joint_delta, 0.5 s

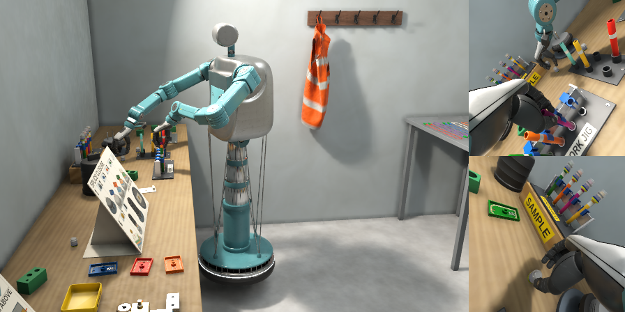R joints 66 20 -86 56 50 -39 36, 620 -133 913, 0 0 -100, 97 26 0, 33, tips 15 23 125, 22 71 125, 4 71 126. L joints 60 35 -81 112 34 -66 51, 442 65 985, 0 1 -100, -87 50 1, 7, tips 15 -35 124, 21 -56 125, 4 -57 125. Torso joints 432. Base. Camera 937 2237 1639, -36 -88 -31, -92 38 0

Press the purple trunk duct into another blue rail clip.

R489488501466507521482499t500500500m500500500 L497499499496498503499493t500495499i500502499m500502499 B500500500
